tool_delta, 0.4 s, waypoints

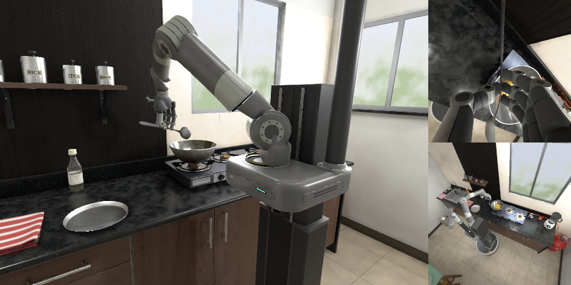R -258 174 1207, -4 93 36, 33 -33 89, 0, tips 0 -7 171, 30 11 177, 0 12 177, -30 12 177. Base. Camera 1346, 0 21 98, 100 -1 0

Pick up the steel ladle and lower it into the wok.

R414586515503497531500t500514494i500487494m500485493r500487494 B500500500
